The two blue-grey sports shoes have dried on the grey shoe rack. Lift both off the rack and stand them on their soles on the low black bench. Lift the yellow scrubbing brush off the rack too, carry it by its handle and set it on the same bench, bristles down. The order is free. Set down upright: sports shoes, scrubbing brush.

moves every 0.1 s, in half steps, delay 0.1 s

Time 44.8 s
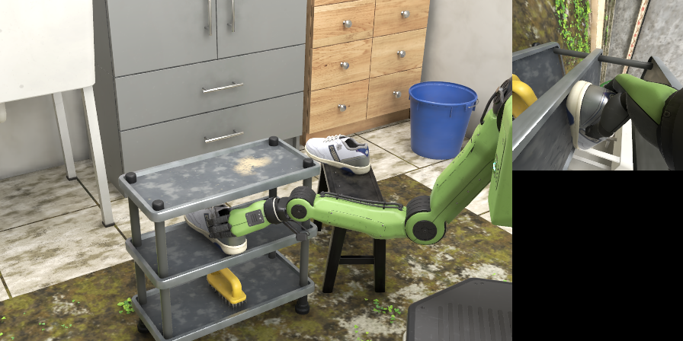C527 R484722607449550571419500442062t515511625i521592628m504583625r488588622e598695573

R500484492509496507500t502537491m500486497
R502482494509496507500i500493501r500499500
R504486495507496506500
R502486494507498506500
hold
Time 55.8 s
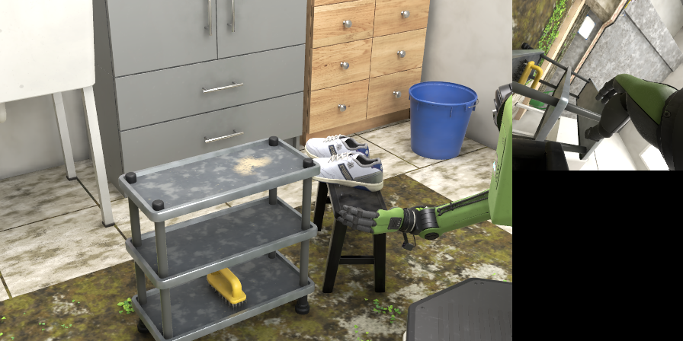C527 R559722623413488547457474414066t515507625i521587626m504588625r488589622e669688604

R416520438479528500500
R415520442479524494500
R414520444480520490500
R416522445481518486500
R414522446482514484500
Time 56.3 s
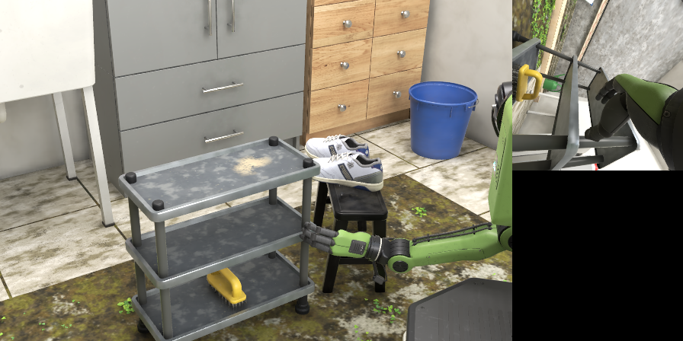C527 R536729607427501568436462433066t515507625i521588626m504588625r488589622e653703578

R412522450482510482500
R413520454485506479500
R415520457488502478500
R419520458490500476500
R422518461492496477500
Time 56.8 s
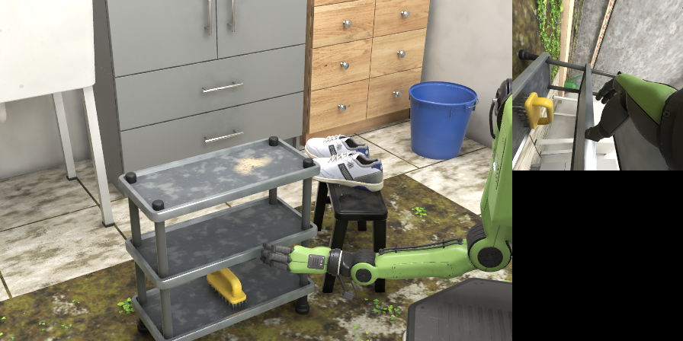C527 R512735593434524571426467442066t515507625i521588626m504588625r488589622e632706562

R429516465494496477500
R436514469497494480500
R446512476499494483500
R455510483500494485500
R474506490
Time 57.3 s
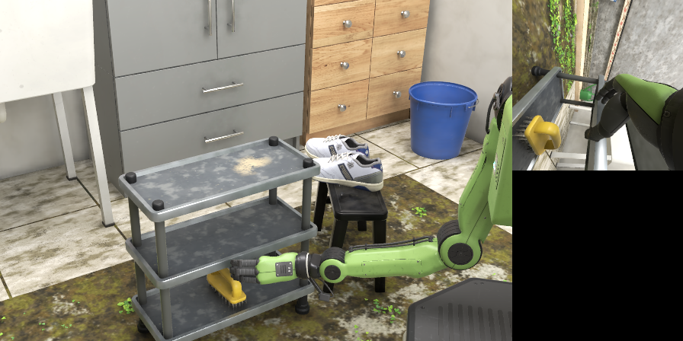C527 R495740585437538568423479440066t515507625i521588626m504588625r488589622e614702559

hold
hold
hold
R501502498
R501510498e501512498
R500526500e500528500
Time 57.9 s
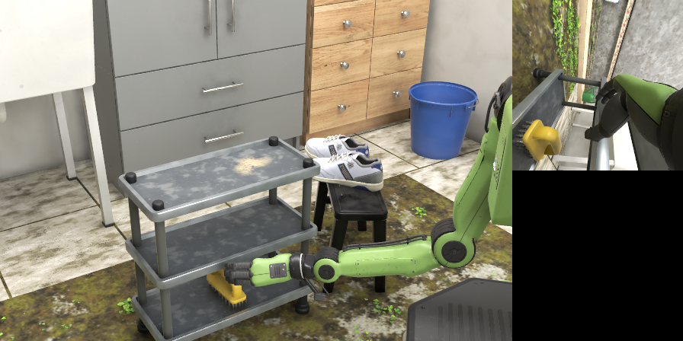C527 R493741584437539567423481439066t515507625i521588626m504588625r488589622e610701559

R500540500501500498500e500538500
R500548500e498540501
R500548500e498540501
R500544500e498540501
R500534500e500540500
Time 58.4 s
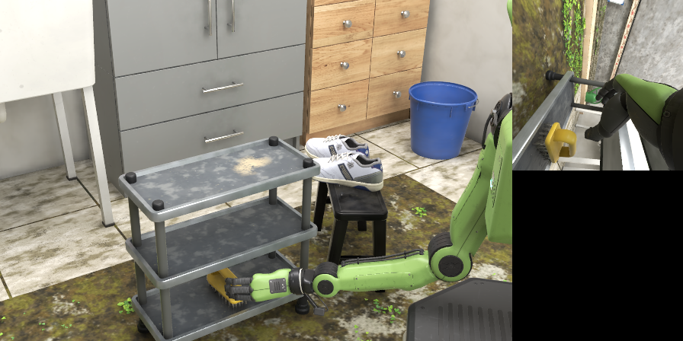C527 R493752584437539567423482439066t515507625i521588626m504588625r488589622e610711559

R500522500e505538497
hold
hold
hold
hold
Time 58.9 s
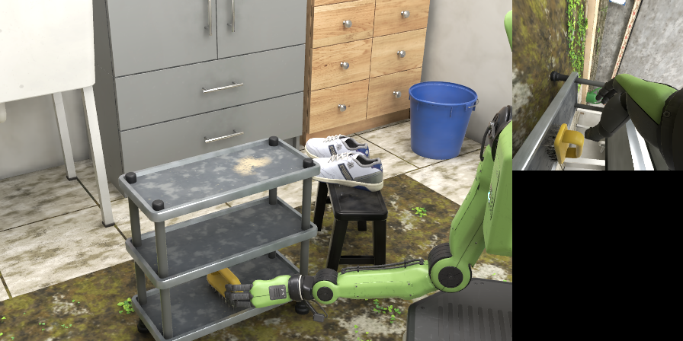C527 R493757584437539567423481439066t515507625i521588626m504588625r488589622e611718558

hold
R492504512502500499500
R487506523507500498500
R486508527509500498500
R488510528507500498500
R489508524505500497500
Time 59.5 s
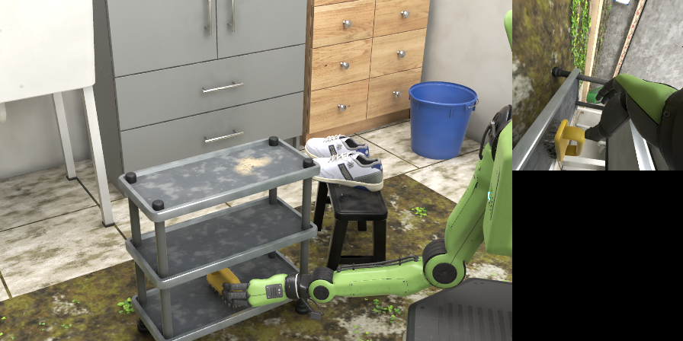C527 R492758587437538568423484438066t515507625i521588626m504588625r488589622e607716561

R493504519505500497500
R497504512
R498502506
hold
hold
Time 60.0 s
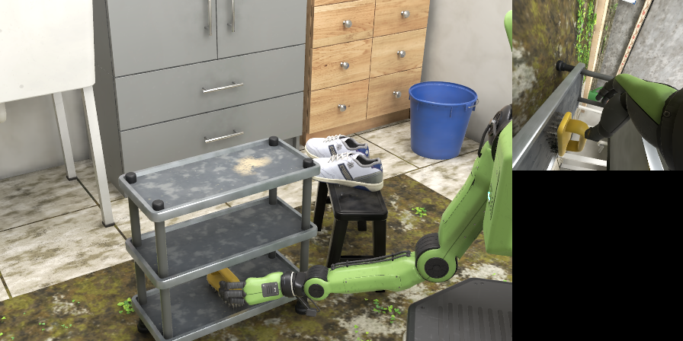C527 R489759593438536570423488438066t515507625i521588626m504588625r488589622e604715565

hold
R505508512504500501500
R509518526508502500500
R503520538509502498500
R493516546511502499500
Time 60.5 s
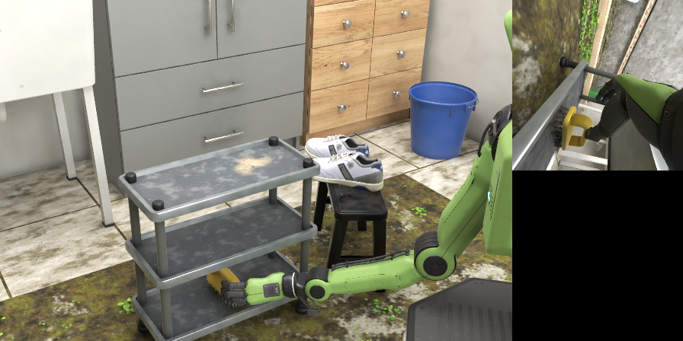C527 R490762596438533571422490438066t515507625i521588626m504588625r488589622e604715566

R482510547508502500500
R478506541507502498500
R479500538507502496500
R481498530
R485498525505502497500
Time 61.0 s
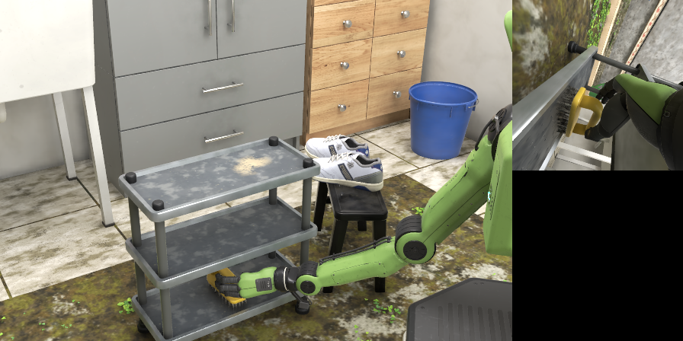C527 R486763608440528575421496438066t515507625i521588626m504588625r488589622e594709574

R488498519
R490498514503500497500
R493498510501500496500
R496498505501500498500
hold
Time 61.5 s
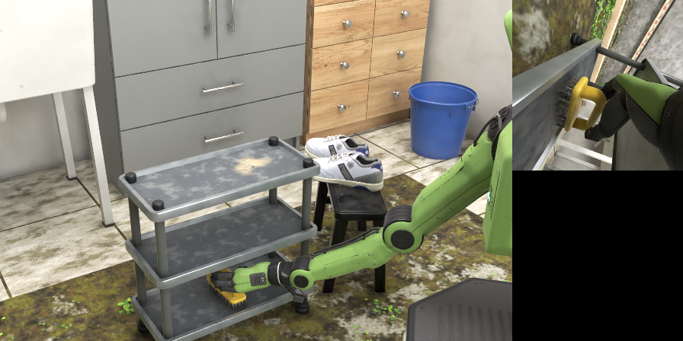C527 R483763612441528576421500439066t515507625i521588626m504588625r488589622e587704577

hold
Rt500503500i500496500m500496500r500497500
Rm500495500r500496500
Ri500496500m500495500r500496500
Rt500503500i500495500m500495500r500495500
Rt500503500i500495500m500495500r500495500
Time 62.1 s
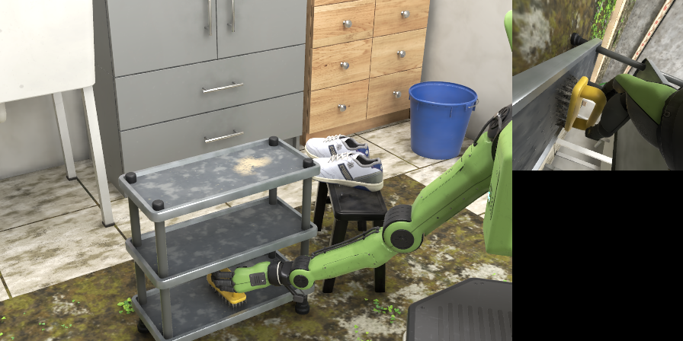C527 R483763612441528576421500439059t515509625i521583626m504583625r488584622e587704577

Rt500503500i500495500m500495500r500495500
Rt500503500i500495500m500495500r500495500
Rt500504500i500495500m500495500r500495500
Rt500504500i500495500m500495500r500494500
Rt500504500i500494500m500495500r500494500
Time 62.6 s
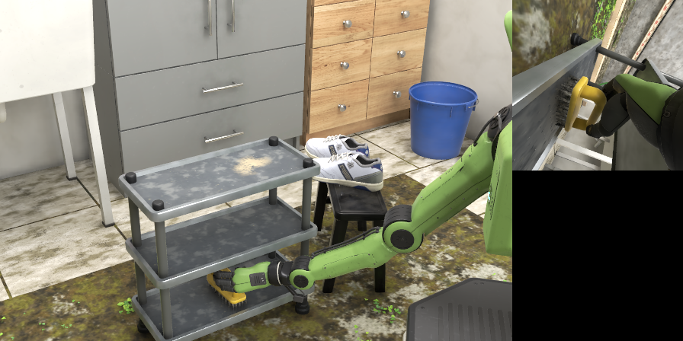C527 R483763612441528576421500439047t515513625i521576626m504575625r488577622e587704577

Rt500505500i500494500m500495500r500494500
Rt500505500i500494500m500495500r500494500
Rt500506500i500494500m500495500r500494500
Rt500506500i500494500m500495500r500494500
Rt500506500i500494500m500495500r500494500
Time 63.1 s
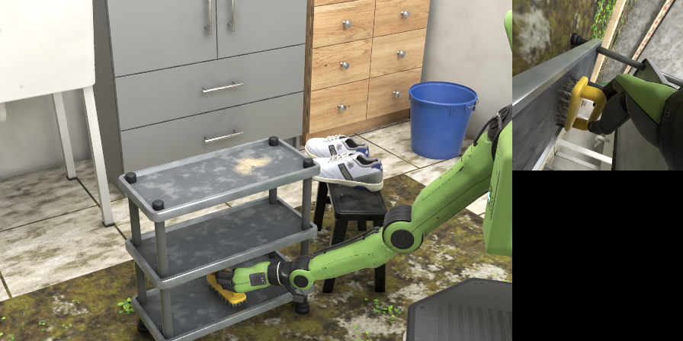C527 R483763612441528576421500439030t515521625i521566626m504567625r488567622e587704577

Rt500506500i500494500m500495500r500494500
Rt500506500m500495500r500494500
Rt500501499i500499499m500495500r500494499
Rm500495500r500494499
Rt501508498i500494498m500499499
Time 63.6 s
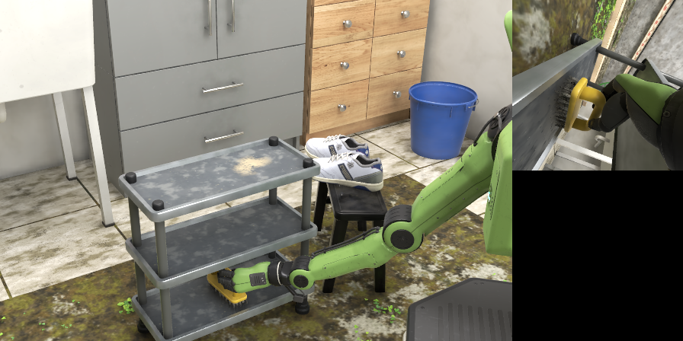C527 R483763612441528576421500439021t515525625i521562626m504560626r488557622e587704577

Rt501515497i500491498
Rt501517497i499491498m500499499
Rm500497499
R500496500502500501500t501513497i499490497m500496498
R501492498505498504500i499489497m500495498
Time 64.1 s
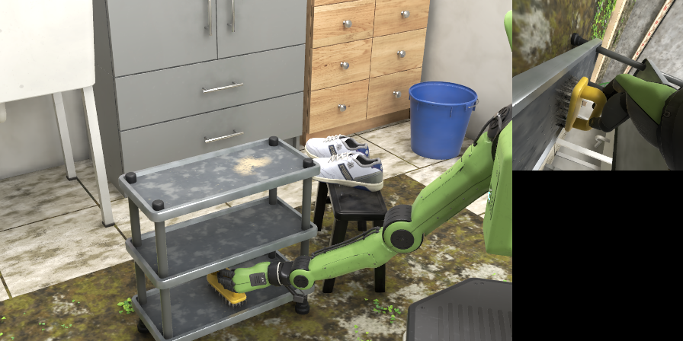C527 R483763612441527576421500439019t515528625i521562626m504561626r488554621e587704577

R501488496509498505500t501513497
R501486496509498507500
R503486497509498507500t501514496
R503486497507498504500t501516496i500488496m501495498
Rt501518495
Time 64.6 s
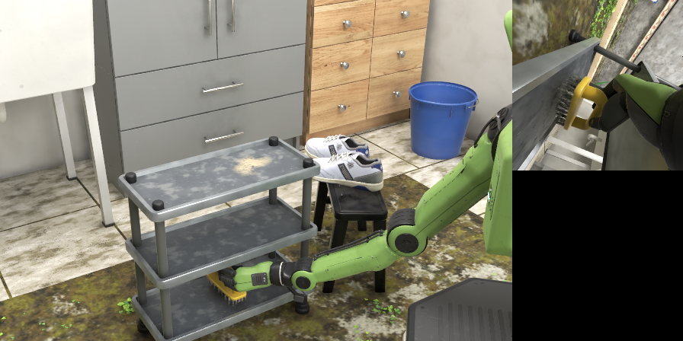C527 R483759611439519577422501437018t515528625i521562626m504560625r488554621e590706576

R500496500502500501500
R500498500501500502500
Ri498488496
hold
hold
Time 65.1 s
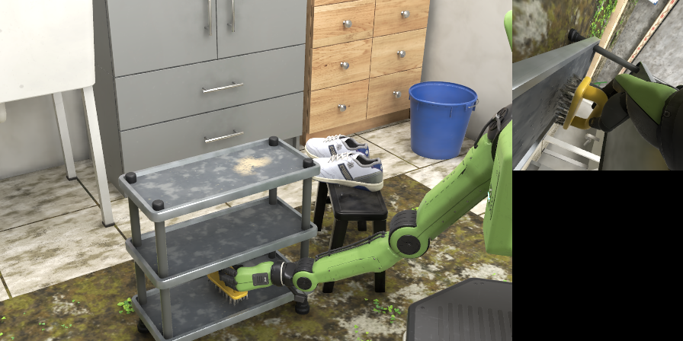C527 R483759611438517577422501437018t515528625i522561626m504560625r488554621e591707576

R503494497502500501500
R506490493
R513490491504498499500
R520490489506498500500
R531490488505498497500
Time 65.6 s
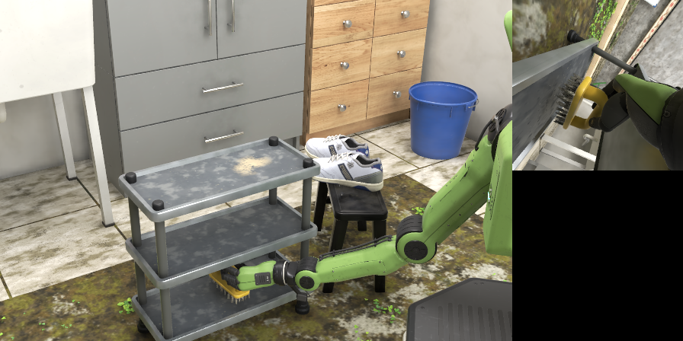C527 R485757610438516577423502437018t515528625i521561626m504560625r488554621e595709575

R539490488502500494500
R546492490500500494500
R557492491498500491500
R566490494496500491500
R574484496495502490500
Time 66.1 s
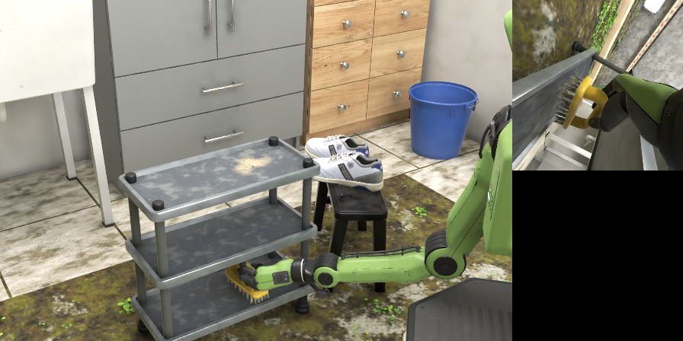C527 R496755607438519576423507436018t515528625i521561626m504560625r488554621e612717571

R576480495494502492500
R576478495493502496500
R574476494494502500500
R575472492493502504500
R578468489494502507500
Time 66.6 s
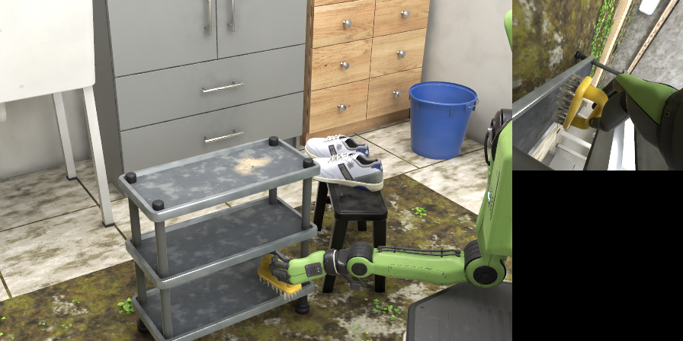C527 R519749605441528576423507437018t515528625i521561626m504560625r488554621e634722569

R581466488493500509500
R587466488493498510500m500494497
R591466487494496513500
R592468491498492514500
R586474498500486515500
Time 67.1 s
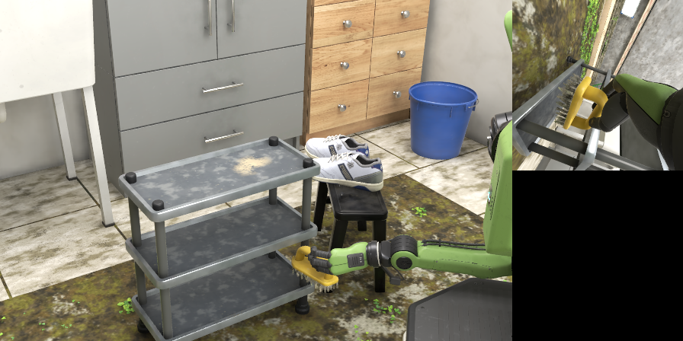C527 R544740601437527573424496435018t515528625i521561626m504560625r488554621e661719570

R579478506505478512500
R569480512509470511500
R556484516510466509500
R543488519509466507500
R532486520509466505500
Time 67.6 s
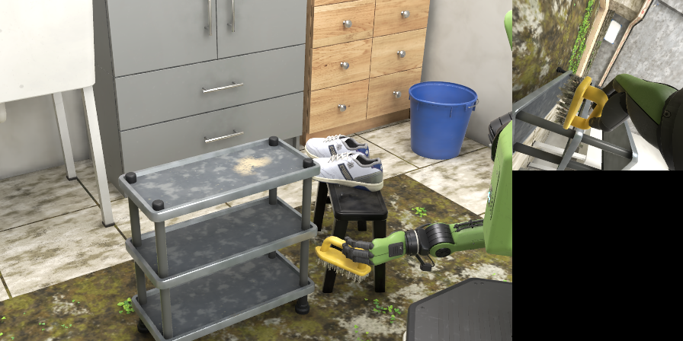C527 R562734604418517555444493418018t515528625i521561626m504560625r488554621e683703593

R526484520509466505500
R521482521507464504500
R518480524505464504500
R513478527503464503500
R510474530504466501500
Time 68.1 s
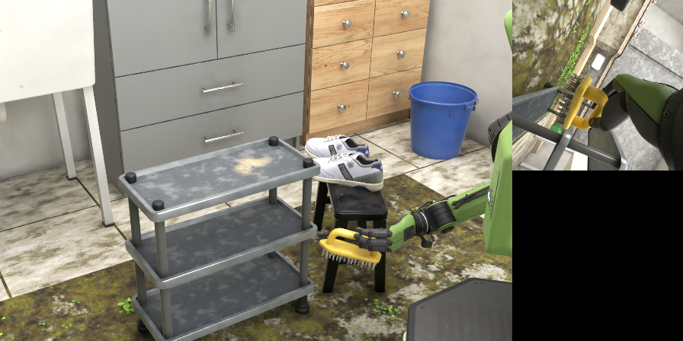C527 R568729608404511524475497403018t515528625i521561626m504560625r488554621e682684618

R511470534504466501500
R512466539502464501500
R510462546502464501500
R509454557502464501500
R512450568502468499500
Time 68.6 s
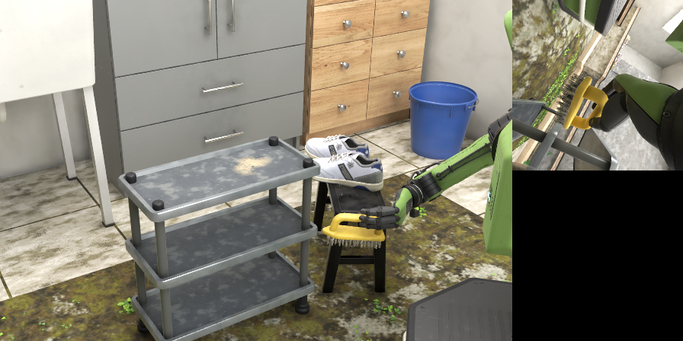C527 R571720618401511491509499400018t515528625i521561626m504560625r488554621e671666636

R517448580502474499500
R521454585502482499500
R525464586503490497500
R531474588503498497500
R537484588503506497500
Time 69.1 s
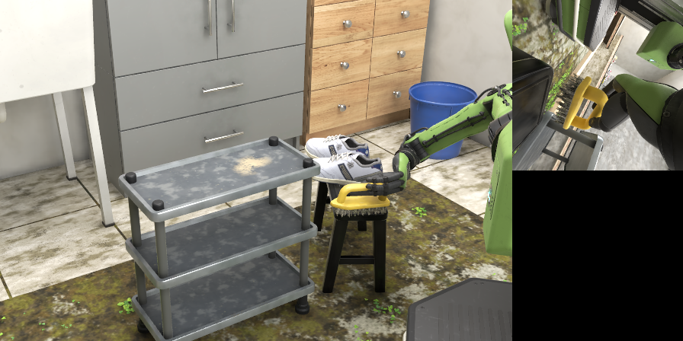C527 R577708640405515472528501404018t515528625i521561626m504560625r488554621e660653644

R543492583503510497500
R542498572501512496500
R537504559501514498500
R533510545501514498500
R520522524501514498500
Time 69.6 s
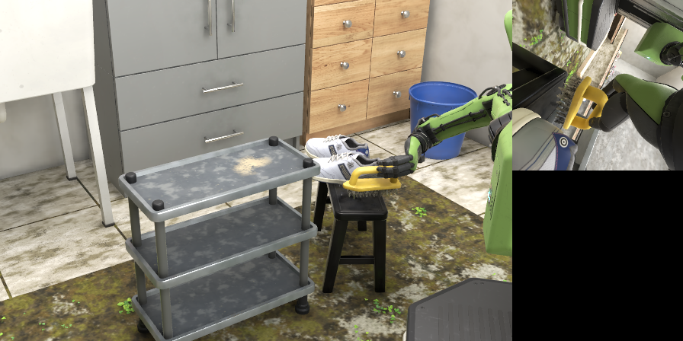C527 R587706659404519480521502402018t515528625i521561626m504560625r488554621e659653644

R507532506502514501500
R500532500502512501500
R498522499500508500500
R501510498500504500500
R500502500
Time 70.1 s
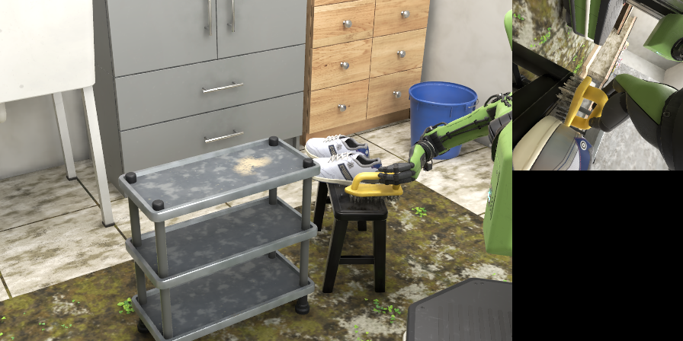C527 R589713662402520491510502400018t515528625i521561626m504560625r488554621e662657642

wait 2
Rt500509498i499494498m501497499
Rt500499500i500499500m500499500
Rt500498500i500501500m500502500r500502500
Rt500498500i500503500m500503500r500503500
Rt500497500i500504500m500504500r500505500
Rt500494500i500510500m500509500r500512500
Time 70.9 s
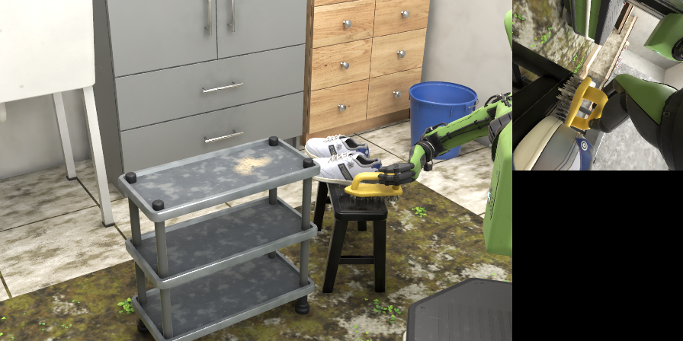C527 R589713662402520491509502400023t514525625i521564626m504563625r488556621e662657642

Rt501489499i500514499m500514499r500516500
Rt501493500i500511499m500512500
Rr500511500
Ri500501500
hold
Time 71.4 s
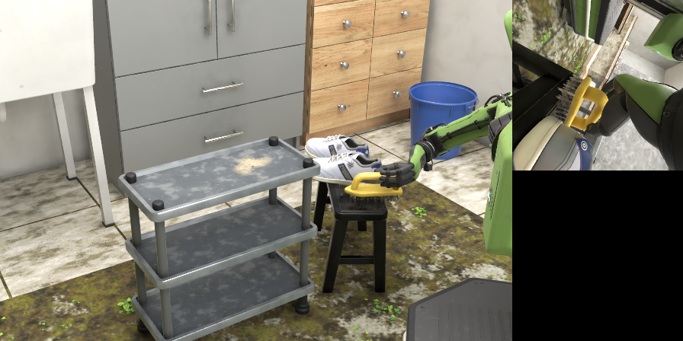C527 R589713662402520491509502400047t515516625i521578625m504577625r488575621e662657642

hold
R508500500498498499500
R522496502498496501500
R538494505497494503500
R550490506497492503500
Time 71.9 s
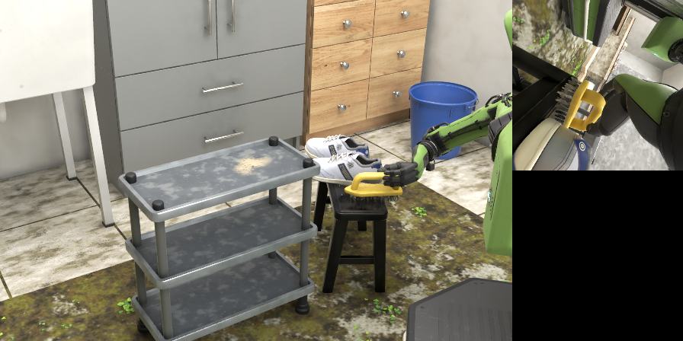C527 R593713662402519489511501401047t515516625i521577625m504578625r488577621e662657642

R562486508496490499500
R573480513494488492500
R559476527499494489500
R522472546507504490500
R495468553512508493500
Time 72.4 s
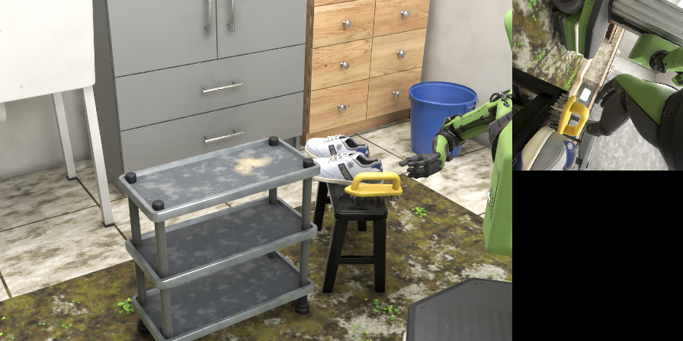C527 R608708667404523483517499401047t515516625i521577625m504578625r488577621e663656642

R485466544510508501500
R490466526503504505500
R502470507496498507500
R508474494495492509500
R509480492496492507500
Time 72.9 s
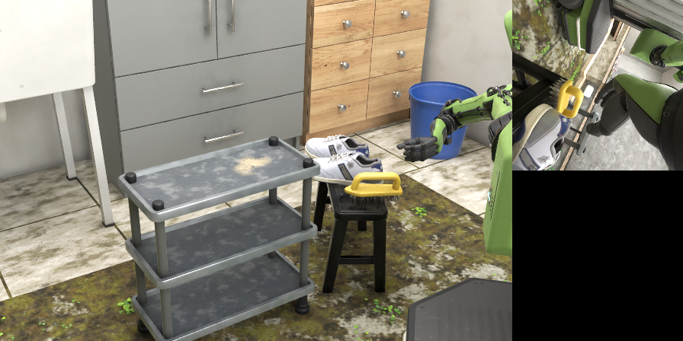C527 R607699675403522486515502401047t515516625i521577625m504578625r488577621e659653644

R506486493496496505500
R503494497498498501500
hold
hold
hold
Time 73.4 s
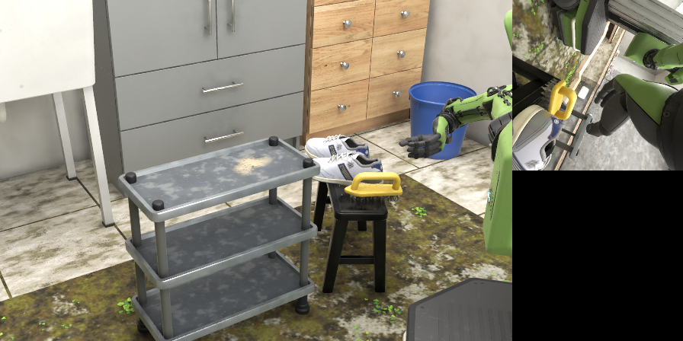C527 R608697674403519483518501402047t515516625i521577625m504578625r488577621e659653644

hold
hold
hold
hold
hold
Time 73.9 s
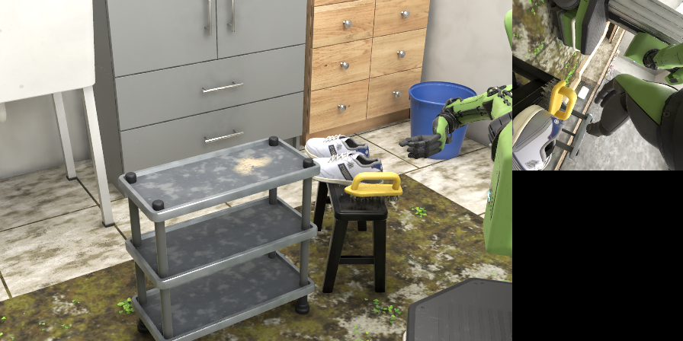C527 R608697674403519483518501402047t515516625i521577625m504578625r488577621e659653644

done
